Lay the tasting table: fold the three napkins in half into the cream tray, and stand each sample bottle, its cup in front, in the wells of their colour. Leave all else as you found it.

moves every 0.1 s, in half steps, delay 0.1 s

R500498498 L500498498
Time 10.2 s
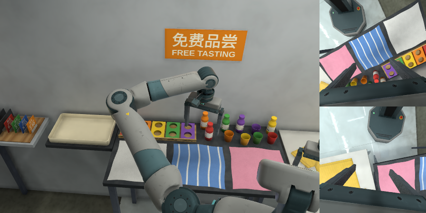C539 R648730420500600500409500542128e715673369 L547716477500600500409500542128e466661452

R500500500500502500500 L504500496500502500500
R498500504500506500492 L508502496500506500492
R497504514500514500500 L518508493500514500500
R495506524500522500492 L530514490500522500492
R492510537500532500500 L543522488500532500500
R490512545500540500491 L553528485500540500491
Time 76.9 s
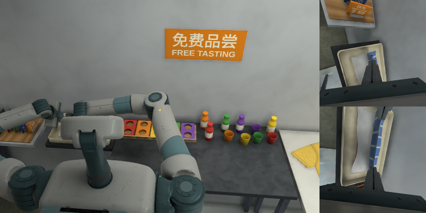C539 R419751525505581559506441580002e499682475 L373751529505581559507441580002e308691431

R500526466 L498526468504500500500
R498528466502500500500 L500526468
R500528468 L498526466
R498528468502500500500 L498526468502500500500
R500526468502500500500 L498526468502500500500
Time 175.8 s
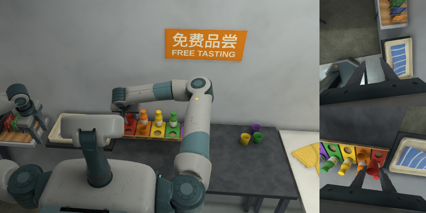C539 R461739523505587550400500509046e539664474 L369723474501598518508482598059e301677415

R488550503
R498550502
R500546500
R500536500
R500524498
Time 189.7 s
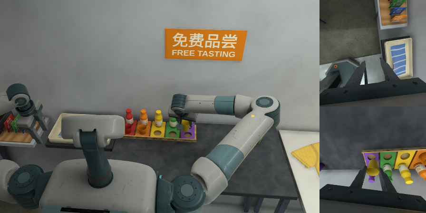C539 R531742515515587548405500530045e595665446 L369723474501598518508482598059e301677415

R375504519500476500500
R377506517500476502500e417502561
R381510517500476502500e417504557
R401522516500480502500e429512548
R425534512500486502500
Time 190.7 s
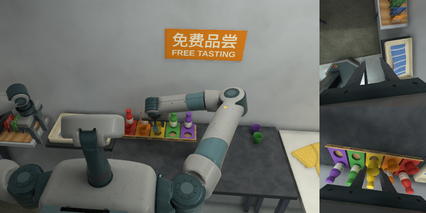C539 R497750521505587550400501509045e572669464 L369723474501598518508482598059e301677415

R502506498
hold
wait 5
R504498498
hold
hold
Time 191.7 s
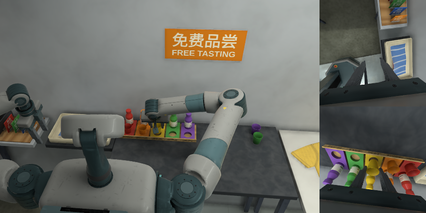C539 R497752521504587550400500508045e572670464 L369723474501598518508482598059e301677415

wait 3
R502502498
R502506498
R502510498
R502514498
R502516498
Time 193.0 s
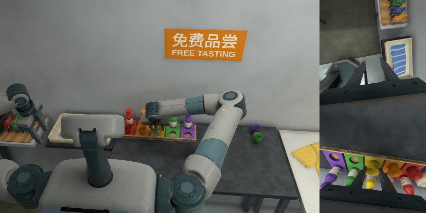C539 R497756521505587550400500508045e572673464 L369723474501598518508482598059e301677415

hold
hold
R502498498
hold
hold
R502498498500500500514
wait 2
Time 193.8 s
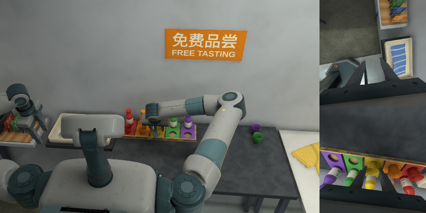C539 R497757521504587550400500508059e572674465 L369723474501598518508482598059e301677415

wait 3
R502492494
R501482488
R501464478
R500448470
R500438462
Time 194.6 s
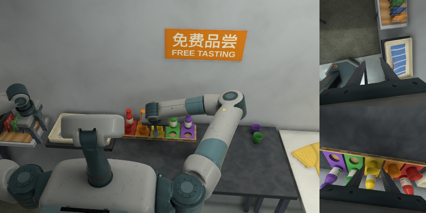C539 R497755520505587550400501508059e572673464 L369723474501598518508482598059e301677415

R506432460
R522432457
R544438457500502500500e544458465
R578454464500506500500e567468450
R606470470500508500500e586482435
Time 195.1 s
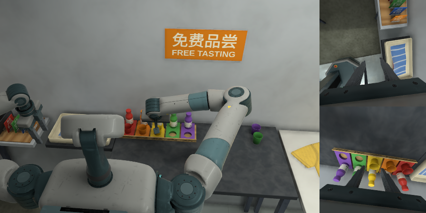C539 R499743513504586550400500508059e577665461 L369723474502598518508482598059e301677415

R625484477498508500500e598496424
R633492480498508500500e603508416
R635496482500508500500e597510412
R637498482500508500500e595512407
R637498482500508500500
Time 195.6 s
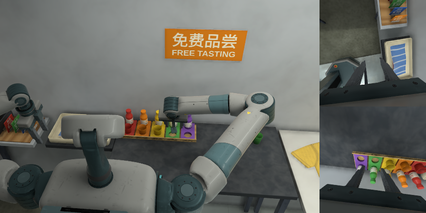C539 R523740508507587550401500514059e598664443 L369723474502598518508482598059e301677415

R637498482500510500500
R637498482500510500500
R637498482500510500500
R637498484500508500500e564520398
R637498482500508500500e558516397
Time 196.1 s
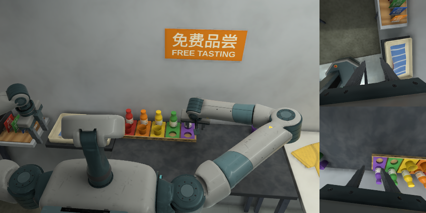C539 R546740506509587549402500519059e611667427 L369723474502598518508482598059e301677415

R637498484500508500500
R637498482500508498500
R637498482500508498500
R637498482500510498500
R637498482500510500500
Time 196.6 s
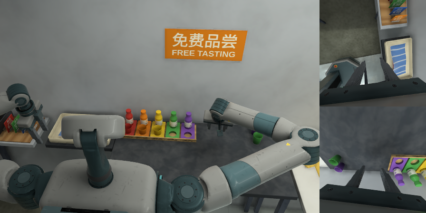C539 R572740503512587548403500523059e621671408 L369723474501598518508482598059e301677415

R637496482502510500500
R637498482502508500500
R637498484502508500500
R635500484500508498500
R631504487500508498500e507508454
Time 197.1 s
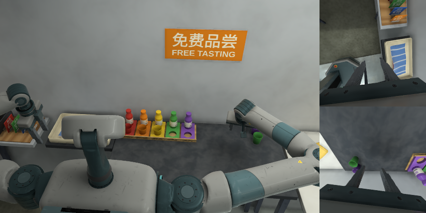C539 R599739500514587548404500529059e627676392 L369723474501598518508482598059e301677415

R618516495500508498500e505506474
R598530504
R571542516
R549550521500504500500
R530554528
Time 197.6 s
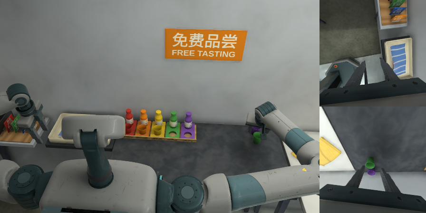C539 R621744501516587547406500533059e628678387 L370723474501598518508482598059e301677415

R520554529
R511546523
R507534518
hold
R502508504
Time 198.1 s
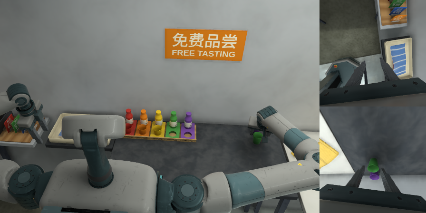C539 R624753506517587547406500534059e627679391 L370723474501598518508482598059e301677415

hold
hold
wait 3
R498498498
R496496498
hold
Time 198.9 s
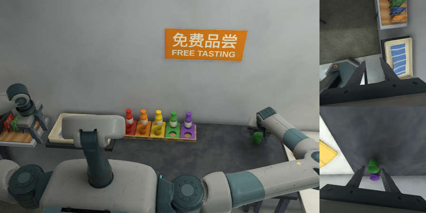C539 R625755506517587547406500534059e627679392 L370723474501598518508482598059e301677415

hold
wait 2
R500502500
R500504502
R500510504
R502514506
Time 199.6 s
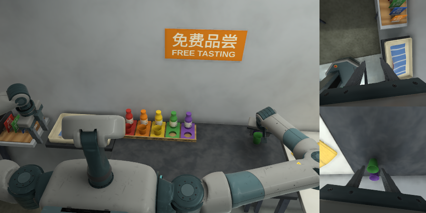C539 R624755507517587547406500534059e627679393 L370723474501598518508482598059e301677415

R502516508
R502518508
R502514506
R502512504
hold
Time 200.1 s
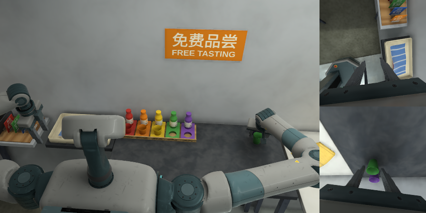C539 R625758508517587547406500534059e626680395 L370723474501598518508482598059e301677415

hold
R500500500
R500498500500500500497
hold
R500498498500500500497
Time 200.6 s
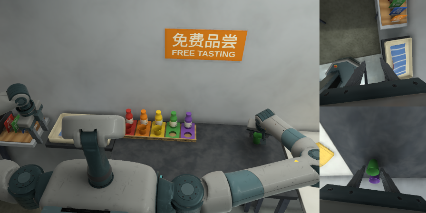C539 R625759509517587547406500534056e626680395 L370723474501598518508482598059e301677415

hold
R498498498502500500497
hold
R498496498500500500497
hold
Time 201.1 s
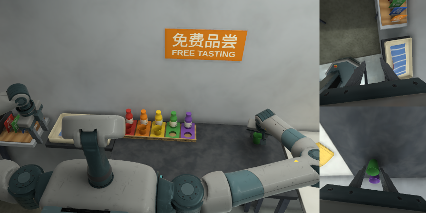C539 R625759509517587547406500534050e626680395 L370723474501598518508482598059e301677415

R500496498500500500497
hold
R500498498500500498497
hold
hold
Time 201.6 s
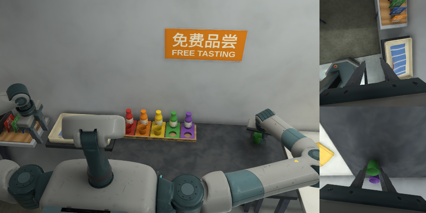C539 R625759509517587547406500534045e626680395 L370723474501598518508482598059e301677415

hold
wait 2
R500492498
R500484498
R500468498
R498454498
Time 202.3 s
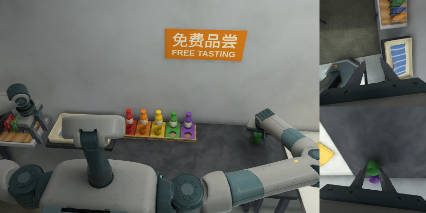C539 R625758509517587547406501534045e626680395 L370723474501598518508482598059e301677415

R496438498
R492428498
R476426499500498500500e498478502
R454430503e496474508
R424450502500494500500
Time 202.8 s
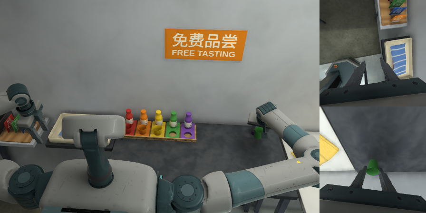C539 R624747509517587547406500534045e626677394 L370723474501598518508482598059e301677415

R398468504500494500500
R382484505500492500500
R372492505500492500500
R370496505500492500500
R370498505500492502500
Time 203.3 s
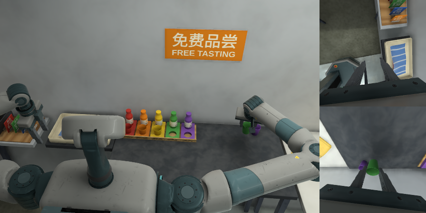C539 R604741510516586548405501530045e625674400 L369723474501598518508482598059e301677415

R370498505500492502500e479480559
R370500505500492502500
R370498505500492500500
R370498507500492500500
R370500507500492500500
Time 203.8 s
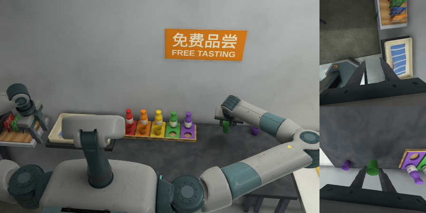C539 R579741511513586549403500525045e620671412 L369723474501598518508482598059e301677415

R370500509500492500500e457478585
R370500511500490502500
R370500511500490502500
R371502513500488502500
R371502513500488500500
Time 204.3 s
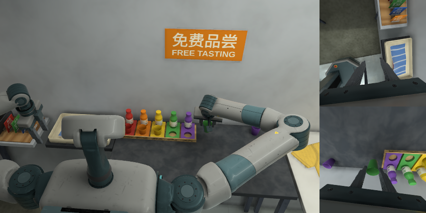C539 R557742513510586549402500520045e613668424 L369723474501598518508482598059e301677415

R371502515500488500500
R371502517500488500500e423490592
R371504517500488502500e419488589
R375508517500488502500
R395520514
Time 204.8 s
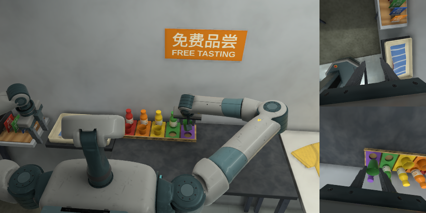C539 R530743517506587550401500512045e597665445 L369723474501598518508482598059e301677415

R419534513500492500500
R448540509
R472542508
R488534503
R496524500
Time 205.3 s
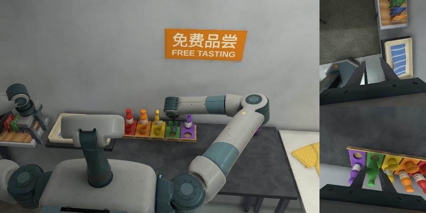C539 R517748519505587550400501508045e589668452 L369723474501598518508482598059e301677415

hold
hold
hold
R502500498
hold
hold
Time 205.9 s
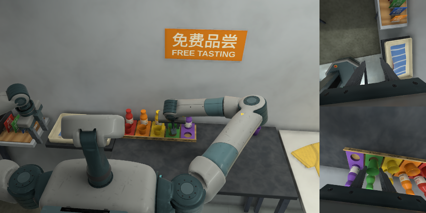C539 R516752519504587550400500508045e589670453 L369723474501598518508482598059e301677415

hold
hold
R504498498
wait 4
R502500498
R502502498
R502508498
R502512496
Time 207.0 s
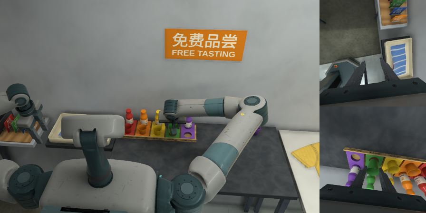C539 R517752519504587550400500508045e589670453 L369723474501598518508482598059e301677415

R500516496
R500516498
R500518498
R502518498
R502516498
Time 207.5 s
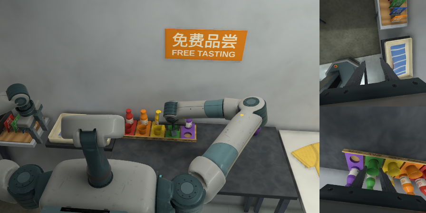C539 R517755519504587550400500508045e589672453 L369723474501598518508482598059e301677415

R502512498
hold
hold
hold
hold
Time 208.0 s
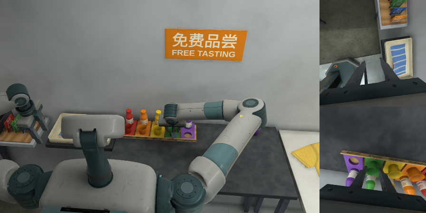C539 R517757519504587550400500508045e589674453 L369723474501598518508482598059e301677415

R502498498500500500514
hold
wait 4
R500492494
R499482490
R499464478
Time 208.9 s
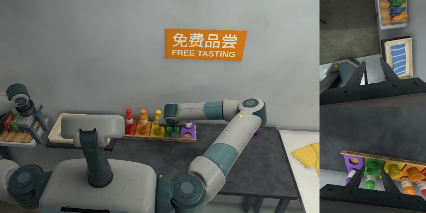C539 R517757519504587550400500508059e589674453 L369723474501598518508482598059e301677415

R500448470
R502436462
R506432460e515454479
R524434461500502500500
R548438465500506500500
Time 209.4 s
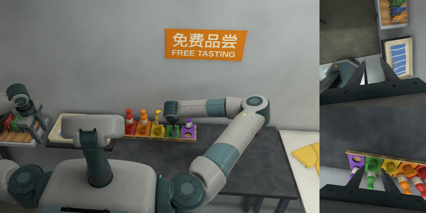C539 R517747513504587550400500508059e592666450 L369723474501598518508482598059e301677415

R583454475500510500500
R609470486500512500500
R628486495500512500500
R636492500500512500500e571510416
R638496502500512500500e565512416
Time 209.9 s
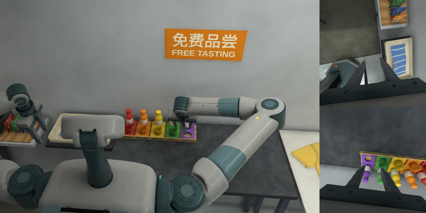C539 R531740510507587550401500513059e601665440 L369723474502598518508482598059e301677415

R640496504500514500500e561512416
R640498502500514500500e556518419
R640498502500514500500e550516421
R638498502500514500500
R638498502500514500500
